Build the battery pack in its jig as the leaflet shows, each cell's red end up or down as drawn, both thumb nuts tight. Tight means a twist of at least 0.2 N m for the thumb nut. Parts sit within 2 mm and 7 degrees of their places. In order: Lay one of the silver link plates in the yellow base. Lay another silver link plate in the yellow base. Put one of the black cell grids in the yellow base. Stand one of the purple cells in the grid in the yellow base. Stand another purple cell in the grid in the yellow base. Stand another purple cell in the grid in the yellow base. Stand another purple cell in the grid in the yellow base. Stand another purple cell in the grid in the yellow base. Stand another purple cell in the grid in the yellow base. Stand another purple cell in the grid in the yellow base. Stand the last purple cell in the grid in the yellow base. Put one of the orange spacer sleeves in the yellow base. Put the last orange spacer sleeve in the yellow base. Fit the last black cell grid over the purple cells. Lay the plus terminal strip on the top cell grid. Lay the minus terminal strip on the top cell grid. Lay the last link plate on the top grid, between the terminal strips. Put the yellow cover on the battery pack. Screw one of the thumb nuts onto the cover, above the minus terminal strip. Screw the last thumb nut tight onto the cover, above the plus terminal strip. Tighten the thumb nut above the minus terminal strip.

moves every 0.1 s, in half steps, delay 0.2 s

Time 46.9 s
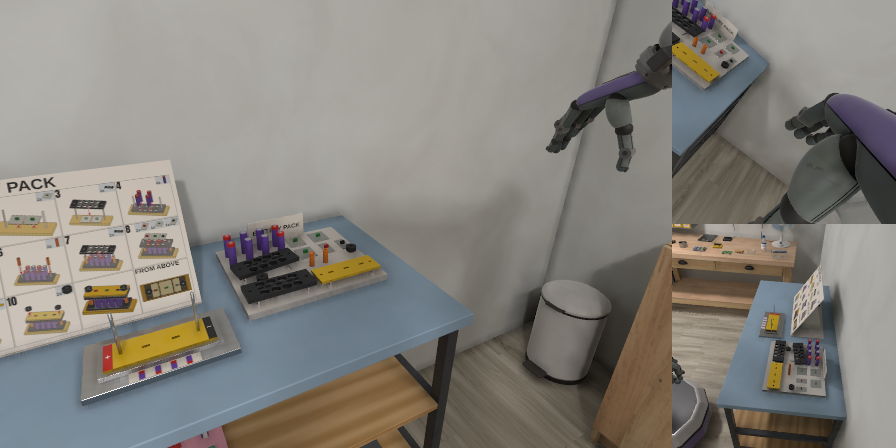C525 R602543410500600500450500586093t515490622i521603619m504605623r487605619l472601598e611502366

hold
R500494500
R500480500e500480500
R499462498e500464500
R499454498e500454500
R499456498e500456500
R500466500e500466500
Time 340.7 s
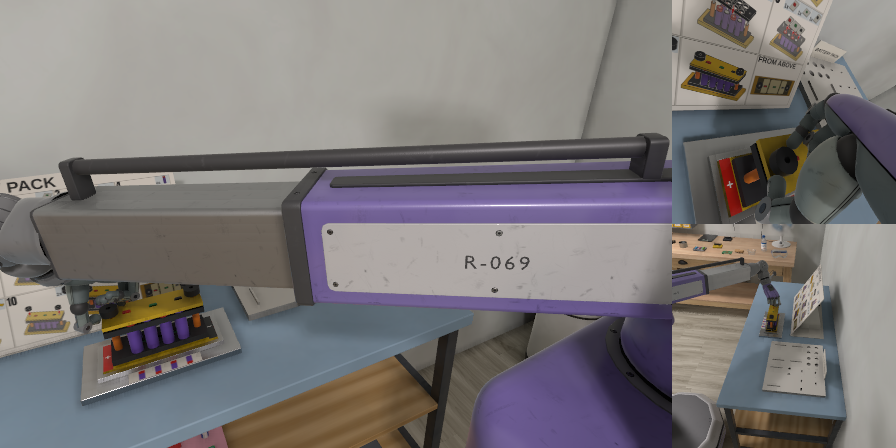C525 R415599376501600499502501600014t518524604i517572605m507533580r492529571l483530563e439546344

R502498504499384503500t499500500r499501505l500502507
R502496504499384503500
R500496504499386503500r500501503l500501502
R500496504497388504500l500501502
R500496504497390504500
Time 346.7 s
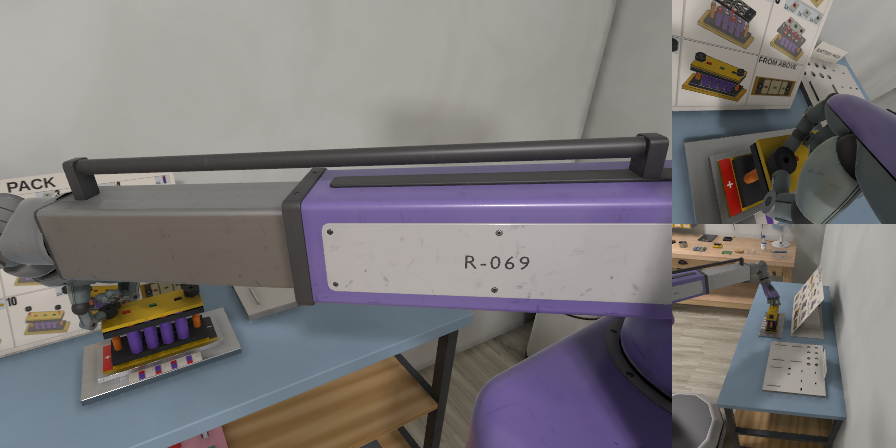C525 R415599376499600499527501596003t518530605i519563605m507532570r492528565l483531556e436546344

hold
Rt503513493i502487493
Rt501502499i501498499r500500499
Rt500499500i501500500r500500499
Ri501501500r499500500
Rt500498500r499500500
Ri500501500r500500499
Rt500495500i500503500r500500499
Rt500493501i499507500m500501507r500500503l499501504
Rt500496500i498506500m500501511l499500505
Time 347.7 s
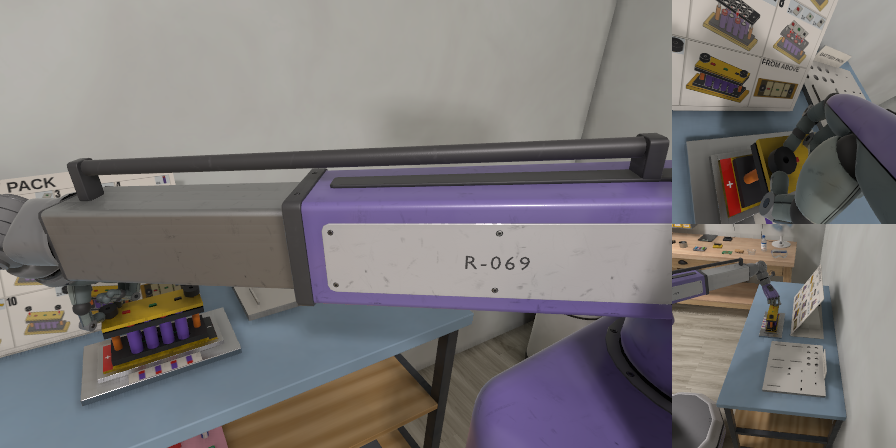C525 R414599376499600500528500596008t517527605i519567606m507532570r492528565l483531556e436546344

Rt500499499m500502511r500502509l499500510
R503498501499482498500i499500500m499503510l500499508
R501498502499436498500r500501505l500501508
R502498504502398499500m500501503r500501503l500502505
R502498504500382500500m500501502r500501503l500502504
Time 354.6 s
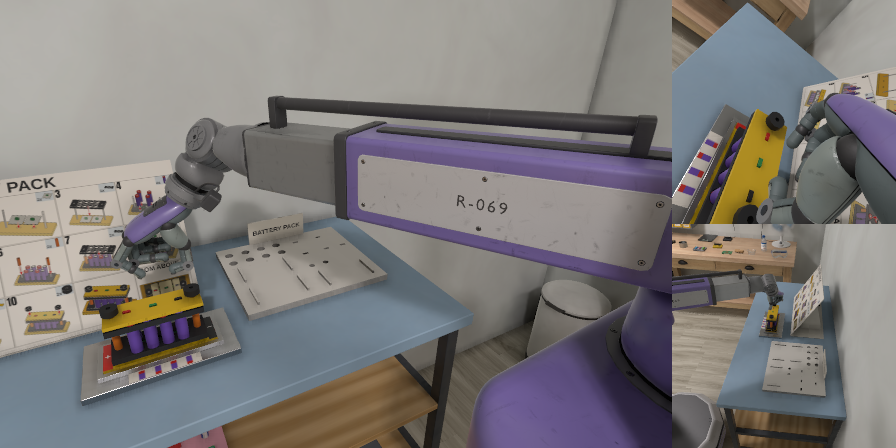C525 R433587387499600501411500455016t517523605i517572605m507536587r492531578l482533570e477536388

R534512520499424498500
R526530513497442499500
R519546510499462498500
R512550505499480498500
R505542502
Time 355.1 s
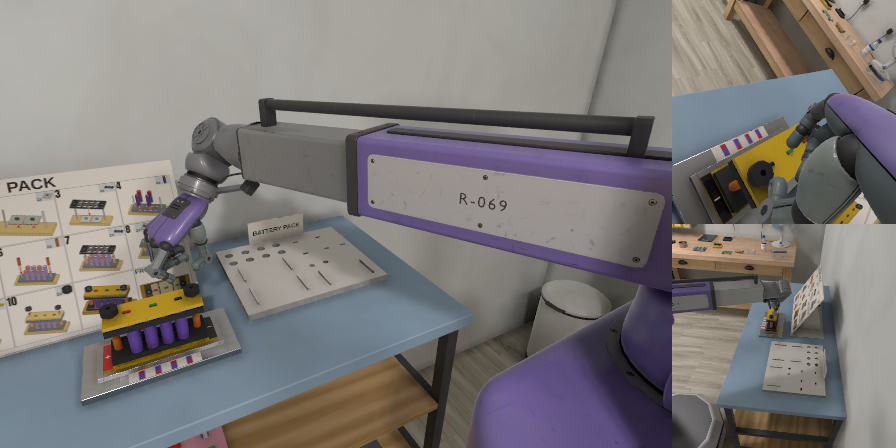C525 R440593391499600500449500414016t517523605i517572605m507536587r492531578l482533570e471541401

R502524499
R502508499
hold
hold
R503496501t501504500i500496500
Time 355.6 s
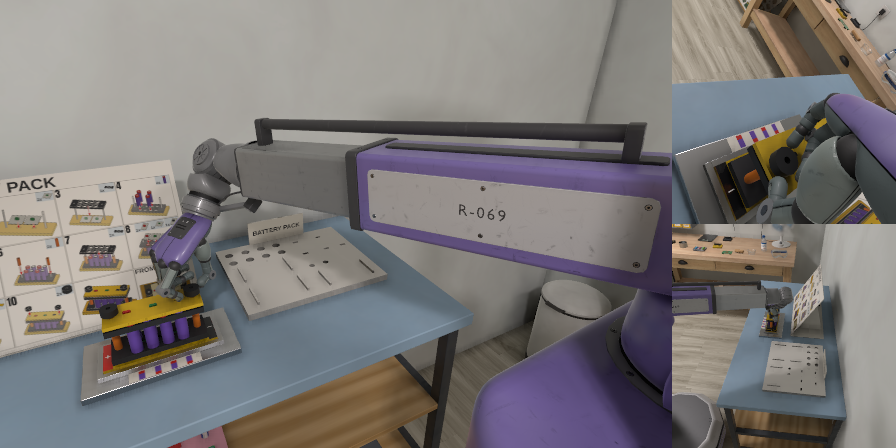C525 R440599391499600500452500412016t517523605i517572605m507536587r492531578l482533570e470547402

R503494501501502497500t501505500i500495500
R503496501i501495500
R503498501500502500500t500503499i501495499
Ri501495499
R503498501500506500500t500502500i499500500
R503498501500528500500t500499500i500499500
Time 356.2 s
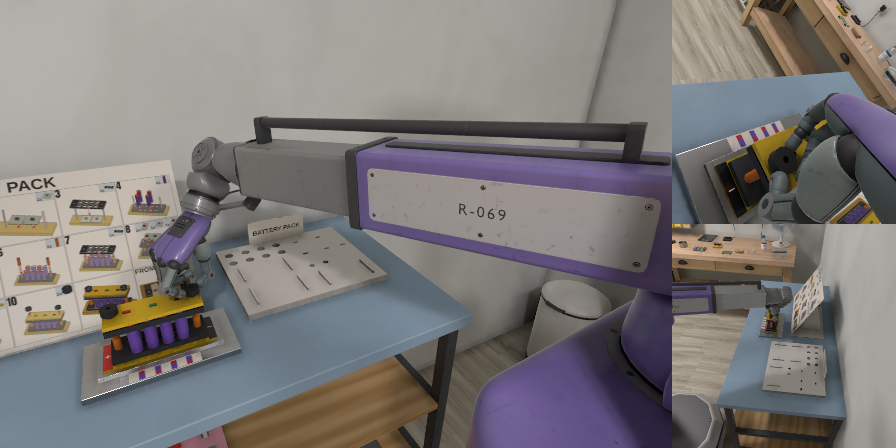C525 R440599392500600500451500413008t517529604i518567605m507536587r492531578l482533570e470546402

R503498501501552502500t500506497i501492496m500499498r500499498l501499499
R504498500501564502500t501513494i503483491m500498496r500499496l501499496
R504498500501566502500t502519491i504480487m500498496l502499496
R504496500501566502500t504519491m500498496r500499496l502499496
R506496499501566502500t505521490i504481488m500498496r500499496l502500496
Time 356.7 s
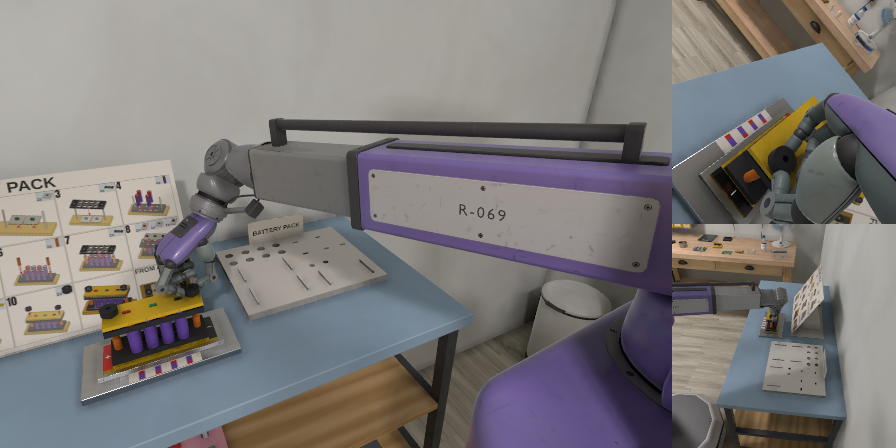C525 R440599392500600500423501436005t515529604i518564604m507535584r492531576l482532568e480546396

R506498499499568503500m500498496r500499496l501499496
R506498499499566503500t507521489m500499496r500499496l501499496
R504498500501566502500m500499496r500499496l500499496
R504498498501566502500t508520489i503480487m500499496r500499496
R504498498501568502500m500499496r500499496
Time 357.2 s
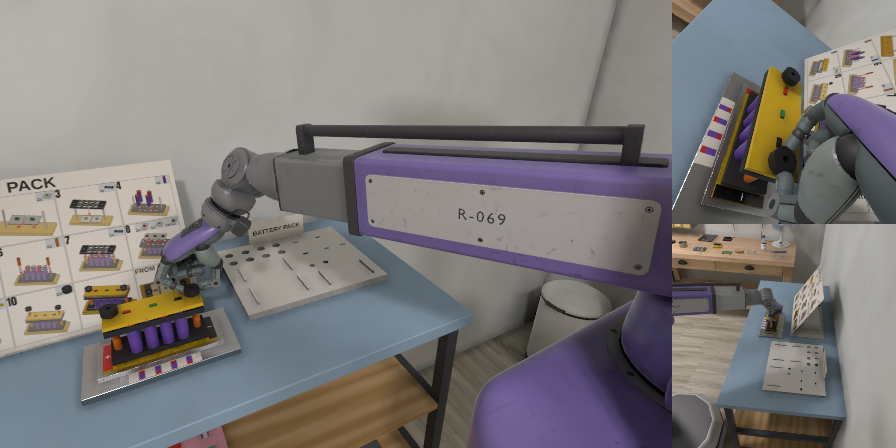C525 R441599392500600500400500490003t513531604i519564605m507532578r492529571l484530561e489546383

R503498496501566502500m500500496r500499496l500501498
R503498496501566502500
R503498496501566502500
R503498496501568502500t508520488m500501498r500500497
R503500496501566502500
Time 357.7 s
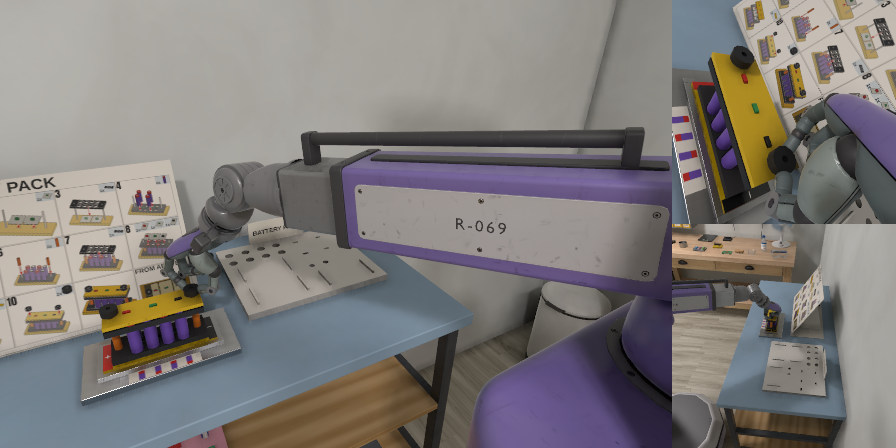C525 R441599392501600499412501547002t514530604i519564605m507532573r492528566l483531557e489545369

R503498496503568501500
R503498496503566501500
R501498497503550501500
R501498497503534501500
R499498498502526499500
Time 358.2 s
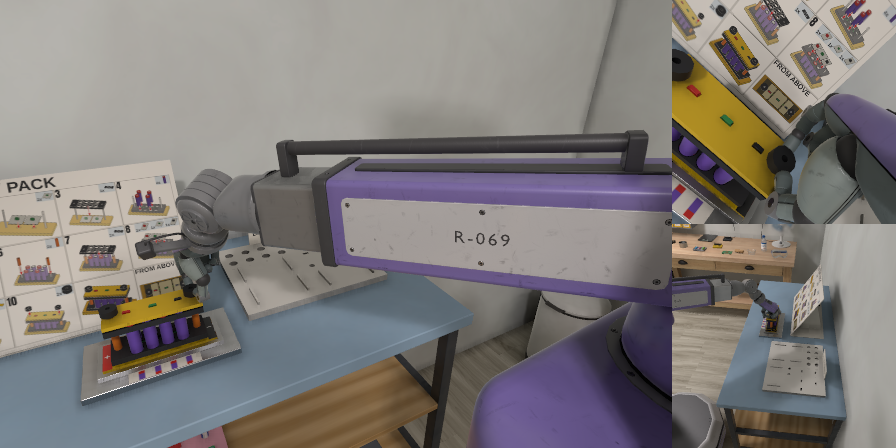C525 R442599392500600500452500588003t514531604i519564605m507533571r492528565l483531557e481546359

R500500500500524500500t509520488i503481488m500500499r500501498
R500498500500522500500
R501498497502526499500
R499500498502540499500
R499500498501556502500
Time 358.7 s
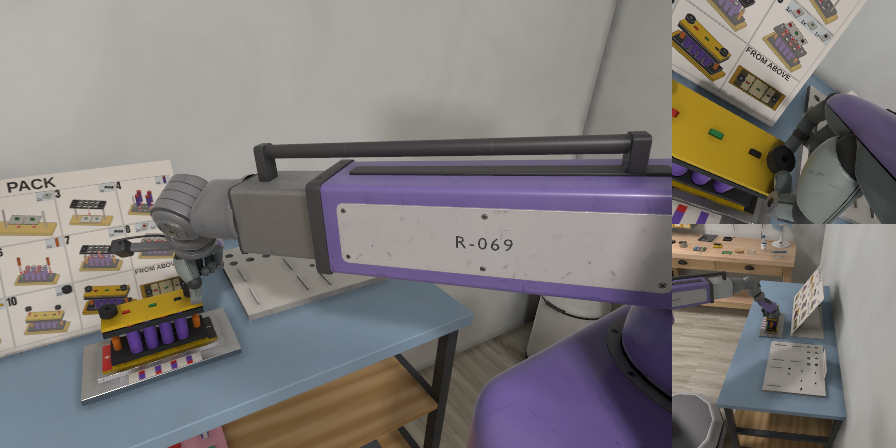C525 R442599391500600499472500596003t515531604i518564605m507533570r492528564l483531557e476546356

R499500498501566502500
R499500498502566499500
R503498501500500500500
hold
hold
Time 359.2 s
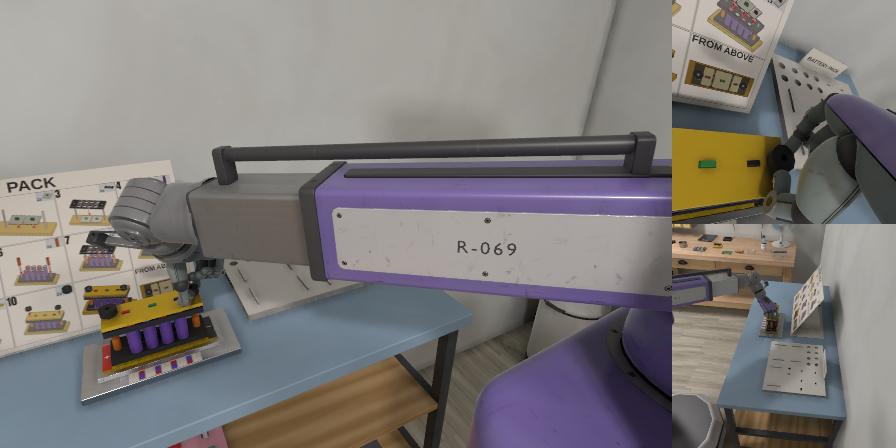C525 R442599391499600500517500598003t515531604i518564605m507533570r492528564l483531557e467546355

hold
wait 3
R503498501500500500500
hold
hold
hold
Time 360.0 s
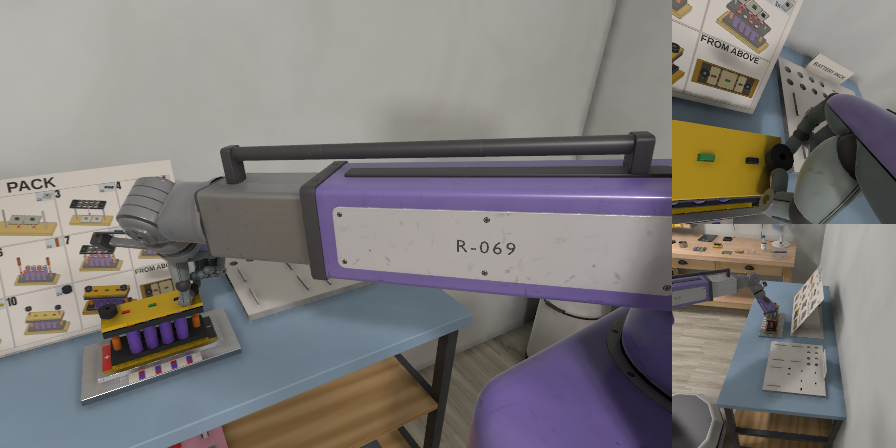C525 R443599391499600499503501600003t519530605i518563605m507533570r492528564l483531557e470546355

hold
Rt502512494i502489495
Rt500501500i500499500r500500499
Rt500499500i500501500r500500499
Rr499500500
Rt500498500i500501500r499500500
Ri500501500r500500499
Rt500495500i499504500r500500499
Rt499493500i499507500m500501508r500500504l500500506
Rt499496500i499505500m500502509r499502509l500500505
Rt499499499m500502509r499502509l500501509
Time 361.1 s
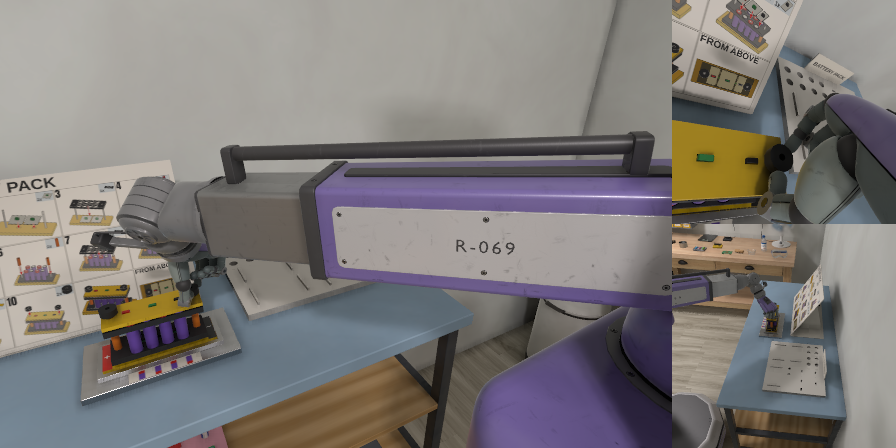C525 R443599391499600499503501600009t518526605i517568605m507533570r492528565l483531557e470546355

R498498501500482500500m499503508r499501505l500501505
R492500502502442499500m499502507r500501503l500501504
R493500504502410499500m500501503r500501503l500500502
R497498504502396499500m500501503r500501503l500501502
R500498504501392502500l500501502
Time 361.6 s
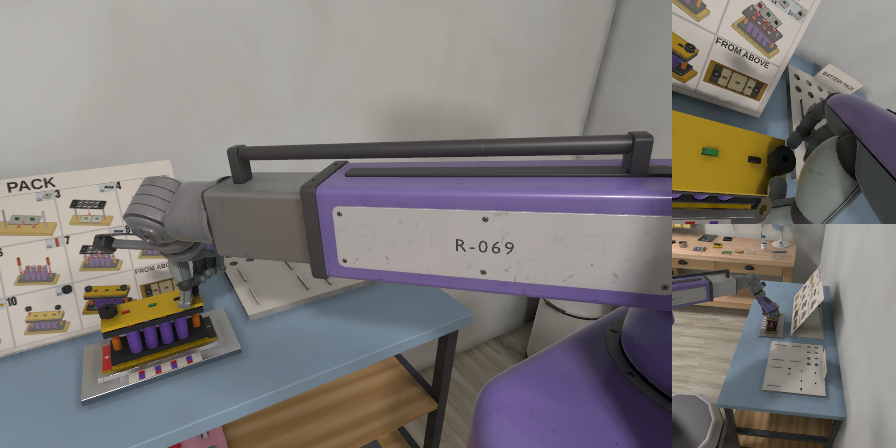C525 R441599391501600500469501595016t517523604i517572605m506536584r492531575l483532566e476546357

R502498504499392503500l500501504
R500496504500412504500m500500502r500500501
R499496503500452504500l500500502
R501498502499484503500l500500502
Rl500500501
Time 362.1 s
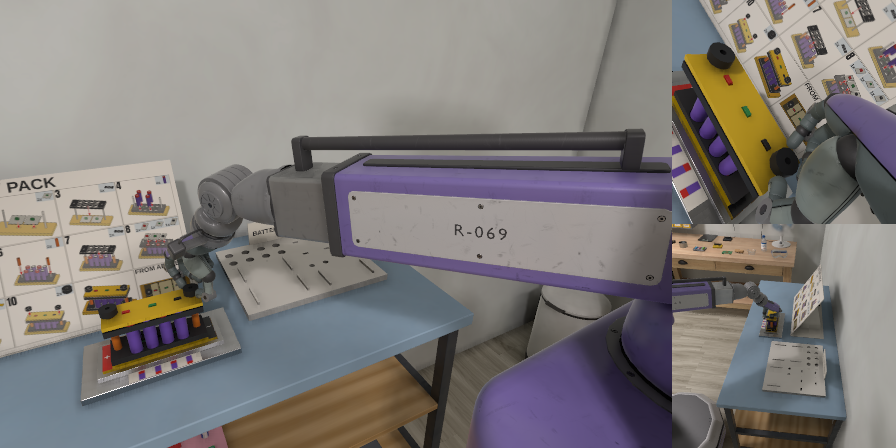C525 R440599392500600501412500547016t517523604i517572605m506536586r491531578l482532570e489546370

R504498500
Rt500503500i501497500
R506498499t500505500i501495500
R506498499497502499500i501495500
Rt500503500i500495499
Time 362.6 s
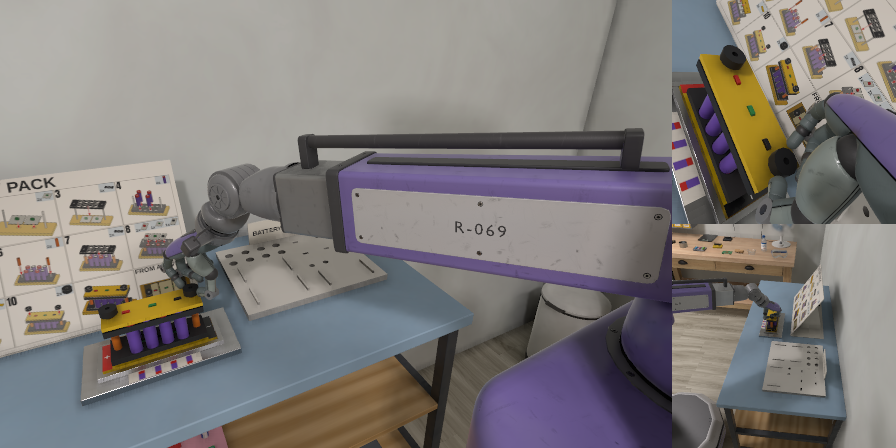C525 R441599392500600501411499545014t517525604i517571606m506536587r491531579l482532570e489546370

R502498499500502500500t500502500i500497499
R502498499500502500500t500502500i500500499
R504498500500508500500t500502500
R504498500500520500500t500504498i501493497m500500498r500500498l500500499
R502498499500528500500t501511494i503484492m500498496r500499496l501499497
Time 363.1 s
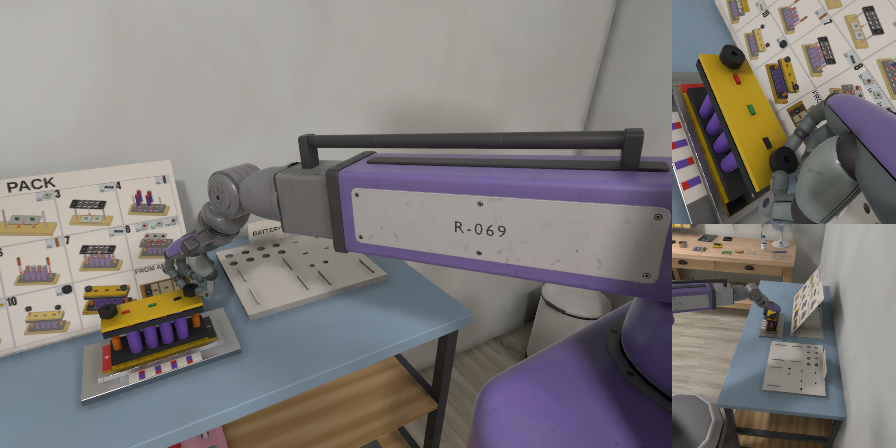C525 R441599392500600499412500547008t517529604i518568605m506536587r491531579l482532570e489546370

R502498499500532500500t502515492i504480489m500498496l501499496
R502498499500532500500t503518491i504481488m500498496r500499496l502499496
R504498498503534501500t503519491i504482489m500498496r500499496l501499496
R504498498503534501500m500498496r500499496l501499496
R501498497500532500500m500499496r500499496l501499496
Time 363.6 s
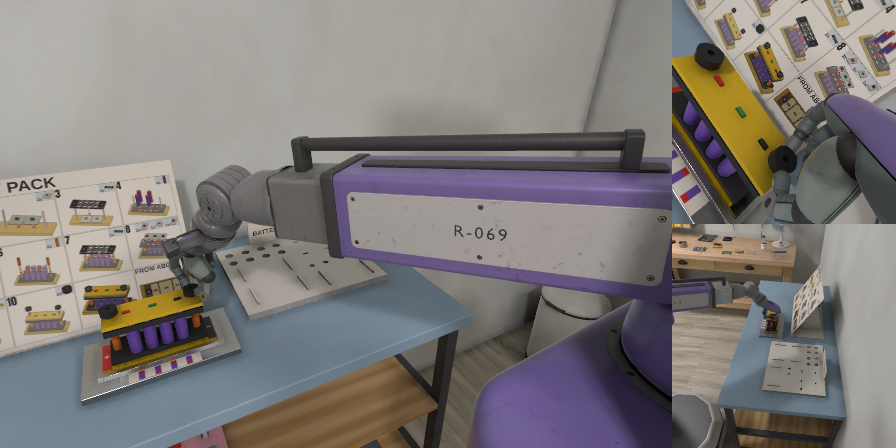C525 R441599392500600499426501568005t516530604i518564604m506534582r492530575l483531565e486546364

R502498499500532500500m500499496r500499496l501500496
R502498499502534499500t507518490m500499496r500499496
R502498499503534501500m500499496r500499496l500500498
R501498497501534502500m500499496r500499496l500500498
R501498497501534502500
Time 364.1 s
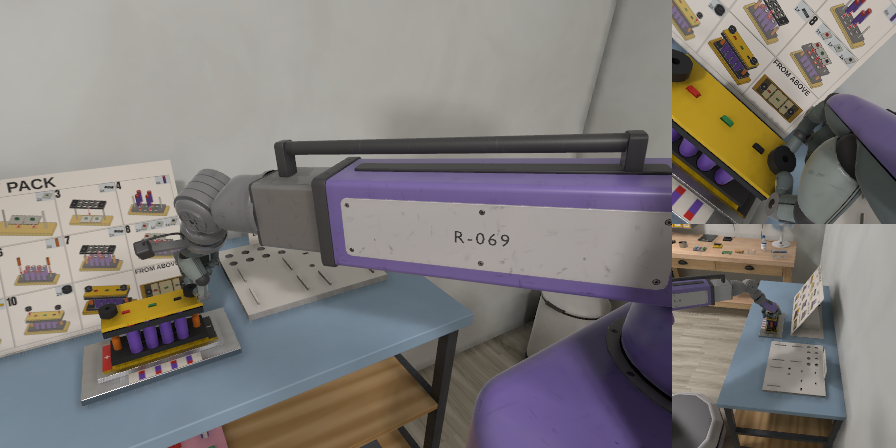C525 R442599392501600499449501586002t513530604i518564604m507532576r492529569l484530559e481546360

R499498498502534499500t508518489m500500497r500500496l500501499
R499498498502534499500
R499500498500534500500
R499500498501534502500i504483490m500501498r500501497
R499498498500534500500
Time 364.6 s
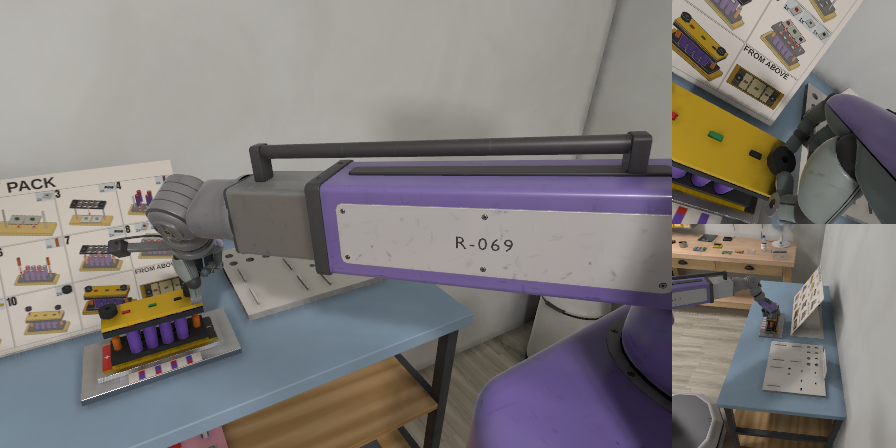C525 R442599391500600500476500597002t513531604i518564604m507531571r492528566l483531557e475546356

R499498498502534499500
R500500500502534499500t510518489
R500500500500530500500
R500500500500522500500
R500500500500516500500
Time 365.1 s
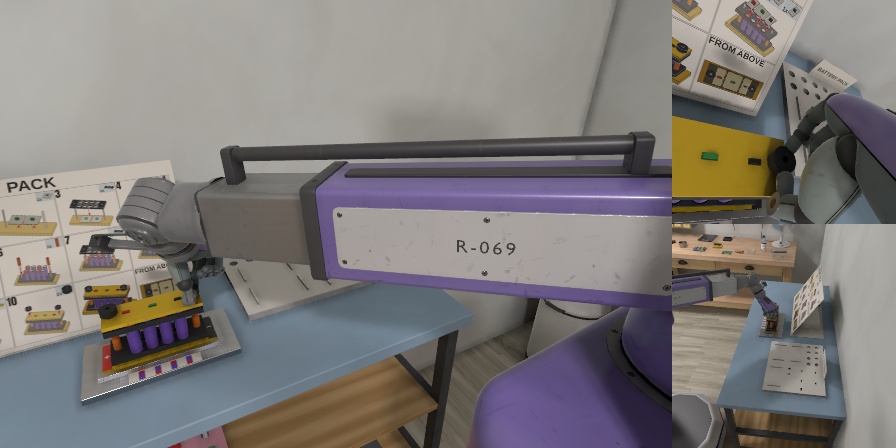C525 R442599391500600500505500600002t513531604i518564604m507532570r492529564l483531557e467546355

R498500501502514499500
R498500501502512499500
R498500501501512502500t510519488i503484491
R500498500501510502500
hold
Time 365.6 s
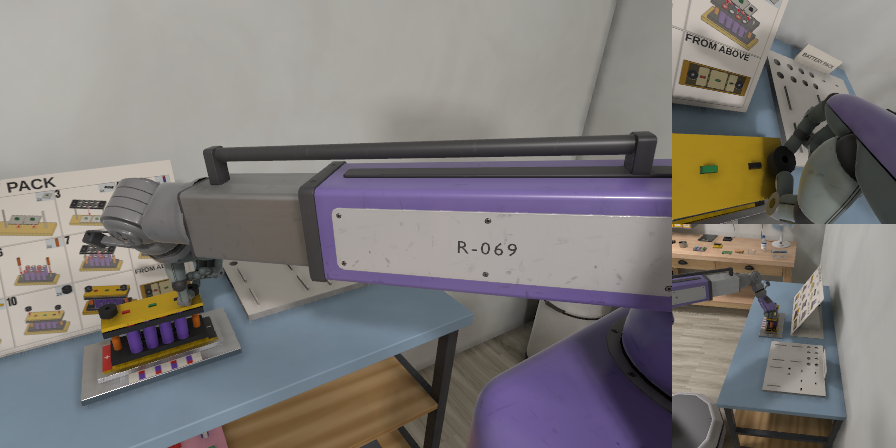C525 R442599391500600500517500598002t513531604i519564604m507532570r492529564l483531557e464546355

Rt509519488i498482488
R494500501i496481487
hold
R503498501i503483491
R505498502
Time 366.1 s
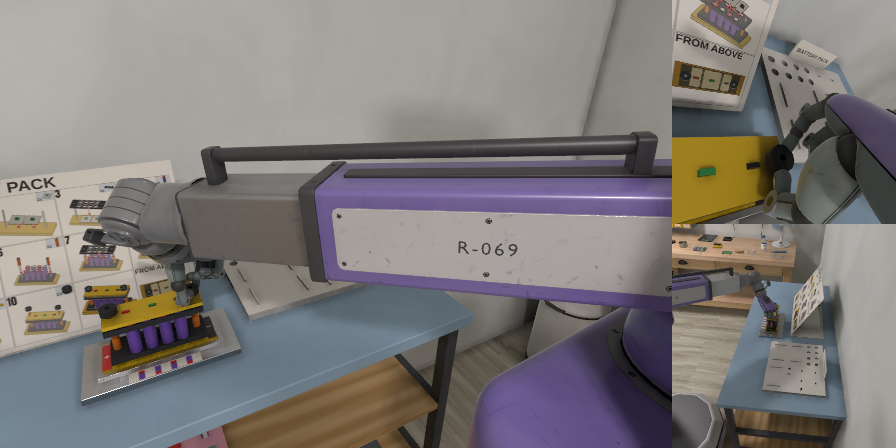C525 R442599391500600500520500598002t515531604i518564605m507532570r492529564l483531557e464546355

hold
R503498501
R503498501500500500500
hold
hold
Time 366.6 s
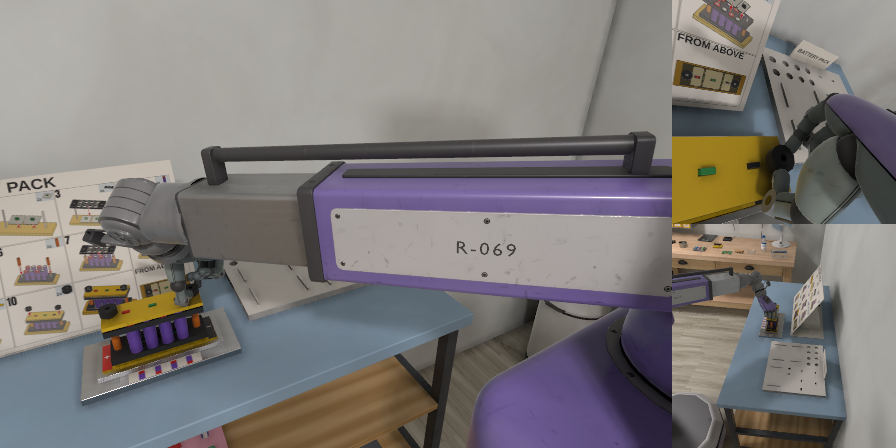C525 R442599391500600500519500598003t517531605i518564605m507532570r492529564l483531557e465546355

hold
Rt506515491i502487493
Rt502505497i500496498r500500499l501500500
Rt500499500i500501500r500500499l499500500
Rr499500500l500500501
Rt500499500i500501500r499500500l500500501
Rt501499500i500501500r500500501l501500500
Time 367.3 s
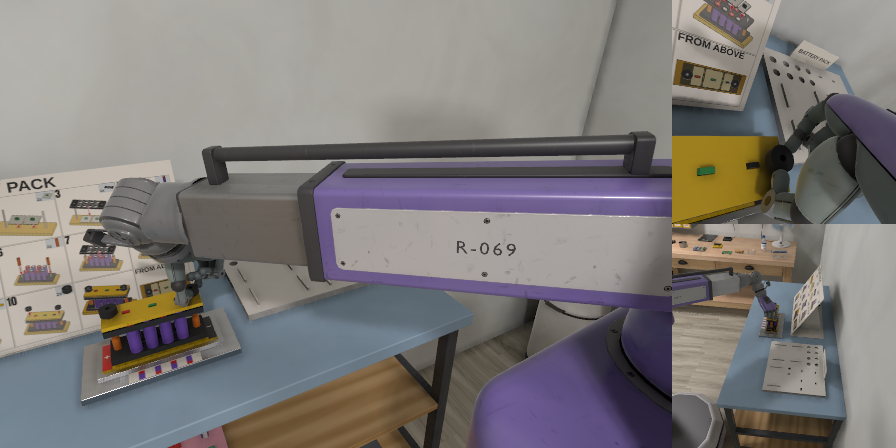C525 R442599391500600500519500598005t516530605i518566605m507532570r492529564l483531557e465546355

Rt500496500i499503500r501500500
Rt500493501i499506500m500501505r500500503l500500502
Rt500493500i499505500m500502509r499501507l500500508
Rt500497499m500502509r499501505l500500506
R502498499500496500500t500500499m500503509l500501509
R498498501500466500500m500502508r500501503l499501505
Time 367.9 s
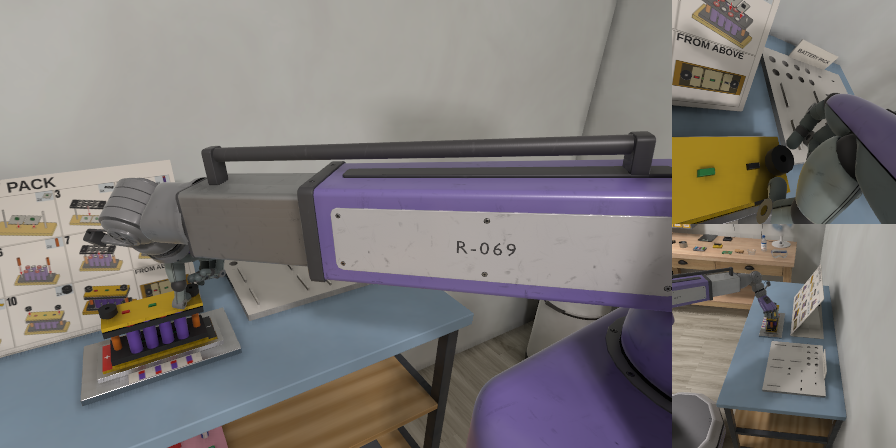C525 R442599391500600500519500598016t517522605i517572605m507534577r492529571l483531562e465546355

R495500503500430500500m500501503r500501503
R497500504500408500500m500501503r500501503
R501498502499404503500m500501502r500501503l500501502
R501498502499404503500r500501503l501501502
R502498504499404503500m499500502r500500503l501501504
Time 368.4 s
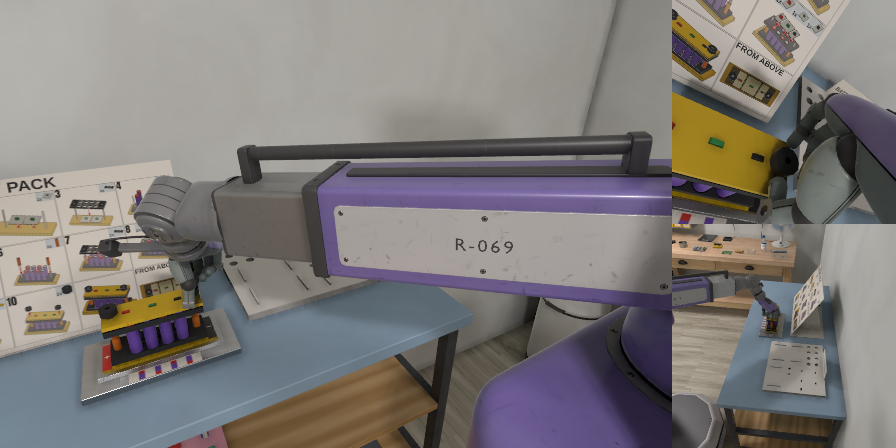C525 R441599391501600499454501589016t517523604i517572605m507536585r492531576l481532567e478546358

R502498504499404503500
R502496504499412503500l500500501
R501496502500442504500m500500501l500500501
hold
hold
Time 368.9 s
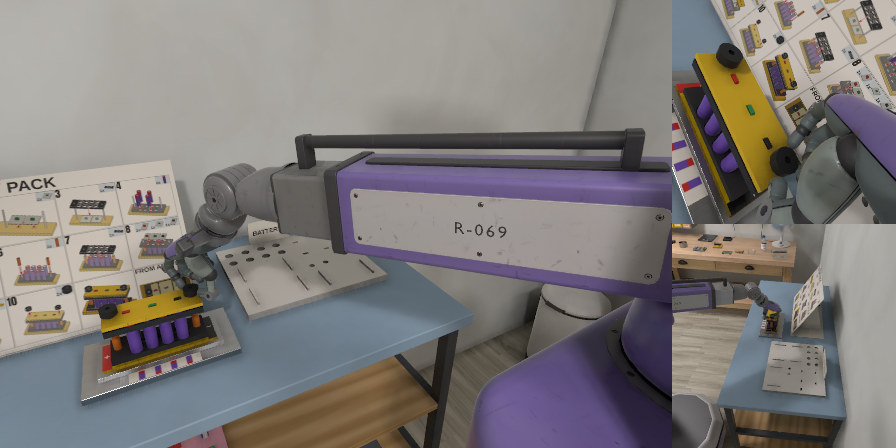C525 R441599392500600500409500542016t517523604i517572605m506536587r492531579l482533570e489546371

R502498499500500500500
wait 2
Rt500502500i500498500
R503500501t501505500i501495500
R503500501498502501500
Ri501495500
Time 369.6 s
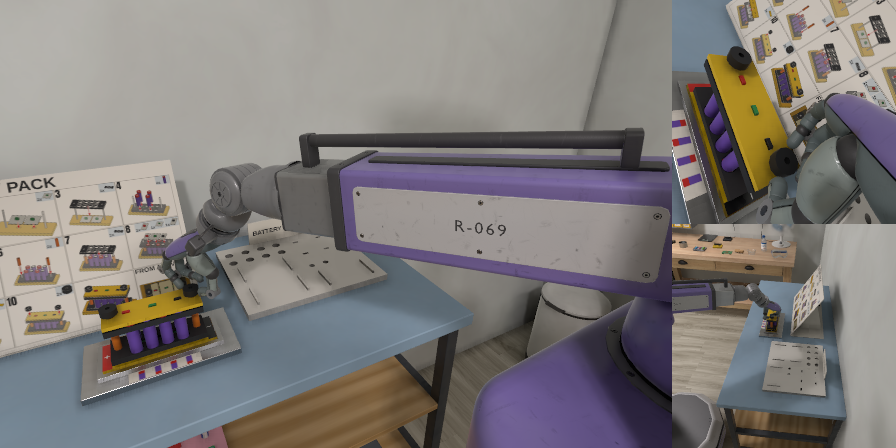C525 R441599392500600500408500540015t517524604i517571605m506536587r492531579l482532570e489546371

R503498501500502500500t500502500i500495500
Ri500495499
R502498499500502500500t500501499i500496498m500500499r500500499
R504498498500504500500t501510495i502488493m500499497r500499497l501499497
R504498498500514500500t502518491i504482488m500498496r500499496l501499496
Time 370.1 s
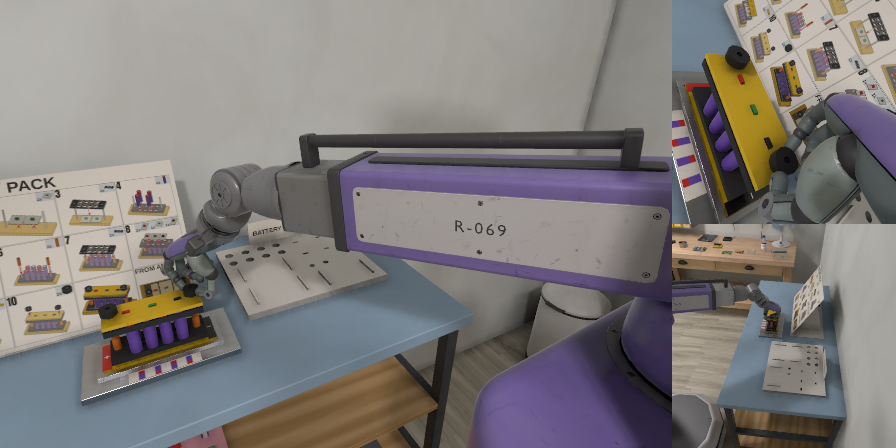C525 R441599392500600500409500541008t517528605i518566606m506536587r492531579l482532570e489546371

R504496500500526500500t502519491i504480487m500498496r500499496l502499496
R502496499500532500500t503521490i505479487m500498496r500499496l502499496
R502496499500534500500t503521489m500498496r500499496l501499496
R502498499501534502500m501499496r500499496l501499496
R502498499501534502500t504522488m501499496r500499496l501499496
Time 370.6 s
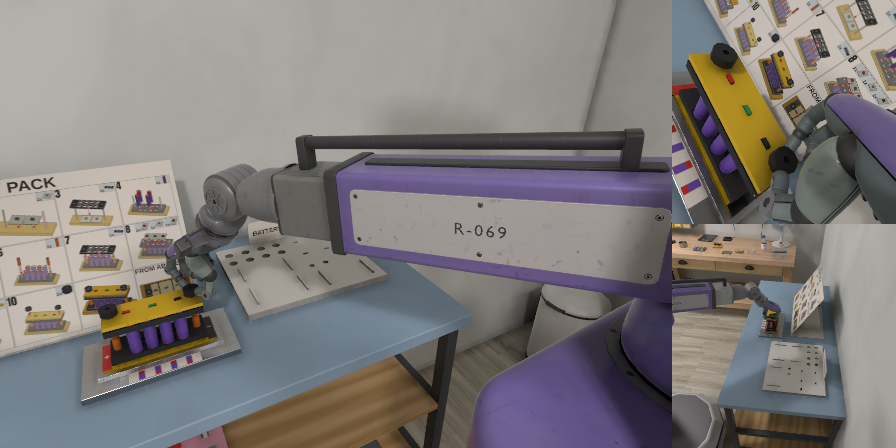C525 R441599392500600499418501557005t516529604i518564604m506534582r492530574l484531565e487546367

R502498499503534501500m500499496r500499496l501500497
R502498499503534501500t506521488m500499496r500499496l500500497
R502498499501534502500m500499496r500499496
R502498499500534500500t508521488m500500496r500499496l500500498
R502498499500534500500
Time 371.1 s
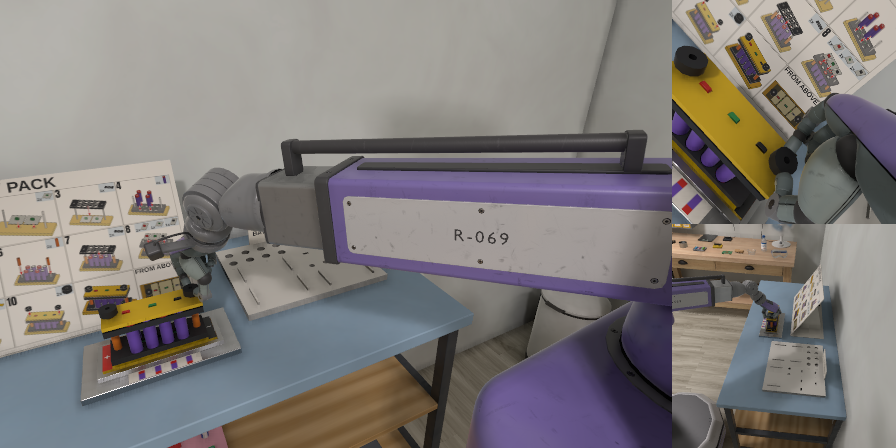C525 R441599392500600499441500581002t513530604i518563604m507532575r492528568l484530559e484546361

R502498499503534501500
R502498499503536501500i504481488m500501497r500501498l500501499
R502498499501534502500
R502498499500526500500
R502498499500518500500t511521487r500501498
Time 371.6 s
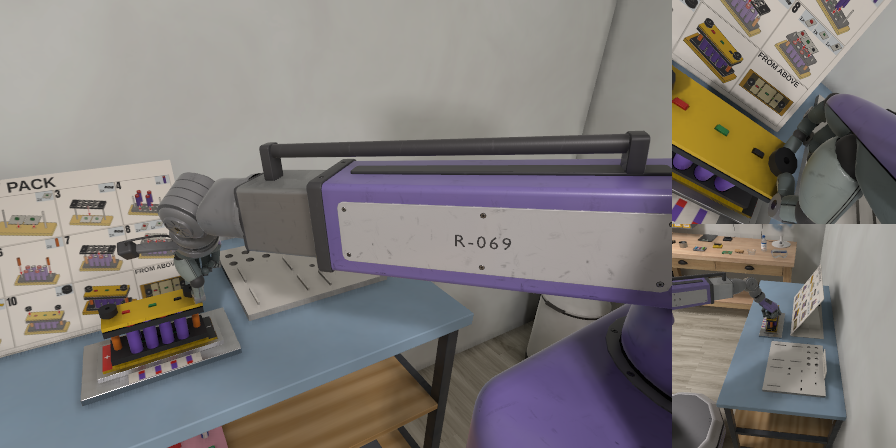C525 R441599391500600499466501594002t511531605i519563604m507533570r492528565l483531556e478546358

R502498499503514501500
R502498499503514501500
R502498499501514502500
R500498500501512502500t513521487r499500498
R500498500501508502500
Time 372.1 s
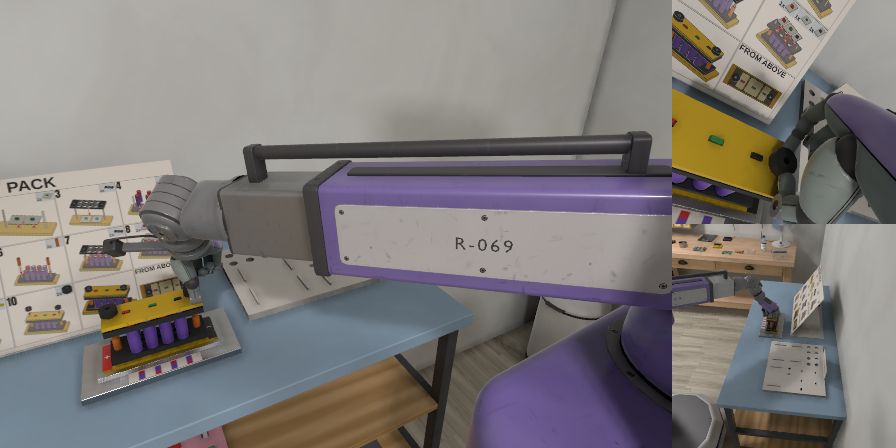C525 R441599391500600499478501598002t510531605i519563605m507533570r492529564l483531556e475546356

hold
hold
R502498499500500500500t513521486i503481488
hold
hold
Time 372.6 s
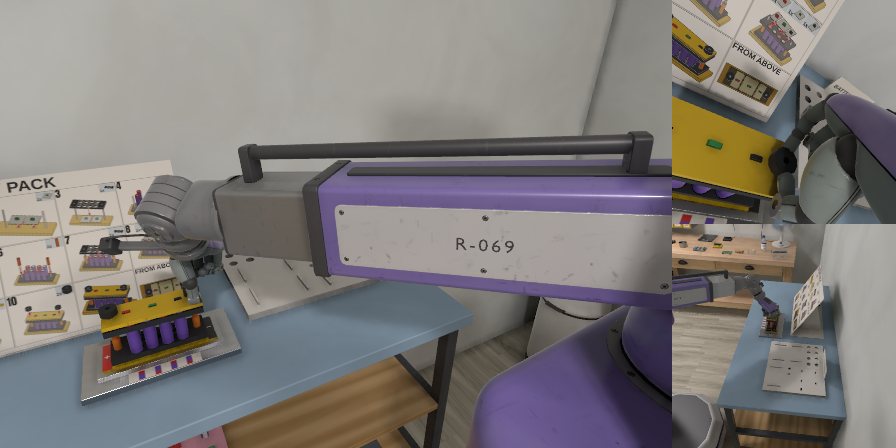C525 R442599391500600499480501598002t511531605i519563605m507533570r492529564l483531556e474546356

hold
Rt508514492i502488494r500500499
Rt501502499i500498499r500500499
Rt500499500i500501500r499500500
Rr499500500
R503498501t501498500r500500499
Rt501498500i500501500r500500499
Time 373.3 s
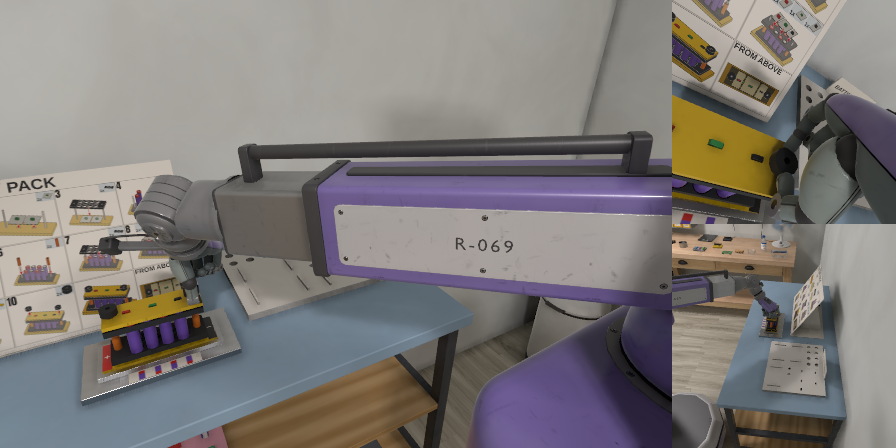C525 R441599391500600499481501598005t512530605i518566605m507533570r491529564l483531556e474546356

Rt500495500i499504500
Rt502492501i499508500m500501507r500501504l500500502
Rt503491501i499510500m500502509r500501506l500500508
Rt503493501i499509500m500502509l500501511
Rt502496500i499505500m499502508r500502509l500500506
Rm499502507
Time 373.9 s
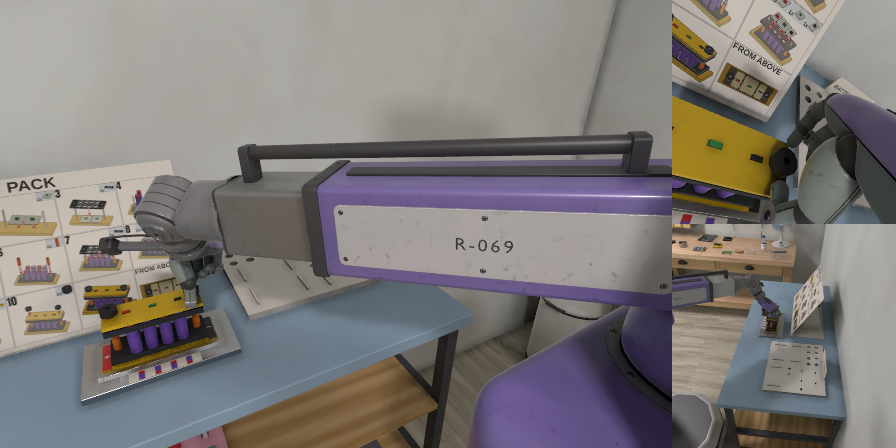C525 R441599391500600499481501598021t515520606i517576605m507534578r492530570l483531562e474546356

R503494501t501500500m500501506r500500504l500501502
R500484500500502500500m500501504r499501503l500501506
R500468500
R500448500
R503434501
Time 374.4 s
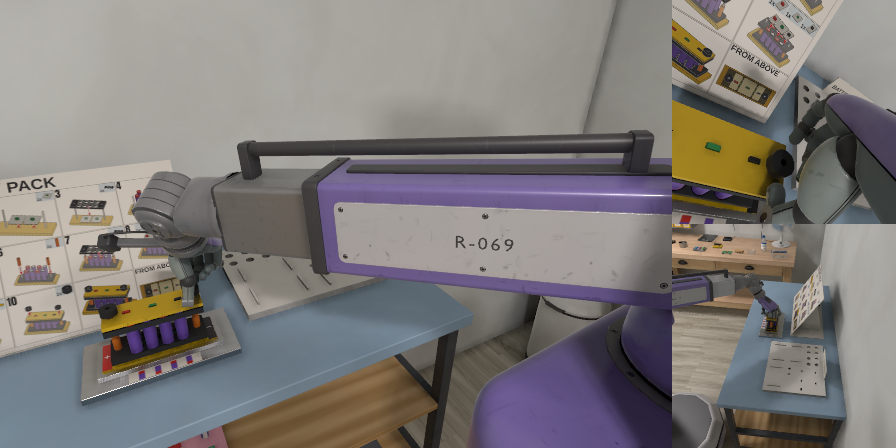C525 R441596391500600499482501598024t516519606i516578605m506536586r491531578l482532569e474543356

R503432501
R503438501
R502454499
R502470499
hold
